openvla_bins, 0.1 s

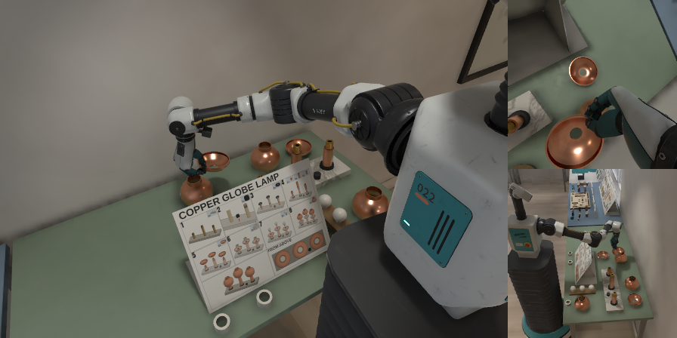R -171 -3 1079, 40 34 85, -49 86 -12, 0, tips 15 41 124, 24 53 125, 6 54 125, -10 43 56, -22 42 51. Base. Camera 857, -5 -77 -64

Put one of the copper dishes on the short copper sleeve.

130 128 125 129 128 128 0 128 128 128 128 128 128 128 128 128 128 128 128 128 128 128 127 137 128
